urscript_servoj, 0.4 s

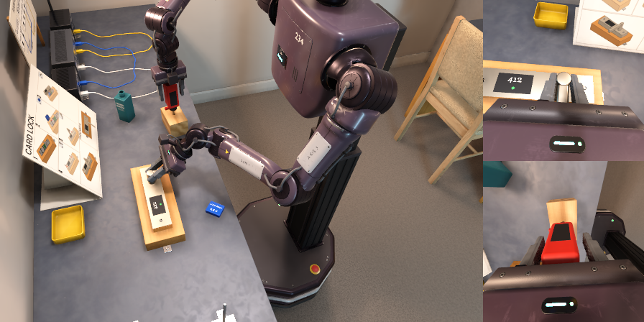R joints 99 74 -122 112 -67 -7 30, 382 -356 167, 0 0 -100, -99 -11 0, 66. L joints 27 6 -78 78 43 -58 -143, 530 -70 103, 76 -3 -64, -4 -100 0, 23. Torso joints 862. Base. Camera 579 703 1066, -27 -58 -77, -93 36 5
servoj([1.7206, 1.2932, -2.1361, 1.9575, -1.1647, -0.1164, 0.5219]) # right
rq_move(102) # right
servoj([0.4628, 0.1128, -1.3639, 1.3693, 0.7442, -1.0049, -2.4924]) # left
rq_move(202) # left
set_torso([0.862])
set_base([0.000, 0.000, 0.0000])

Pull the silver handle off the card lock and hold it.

servoj([1.8241, 1.3489, -2.0467, 2.0338, -1.3421, -0.0521, 0.5593]) # right
servoj([0.4874, 0.1294, -1.3701, 1.4288, 0.7673, -1.0608, -2.5195]) # left
rq_move(255) # left
set_base([0.000, 0.000, 0.0001])
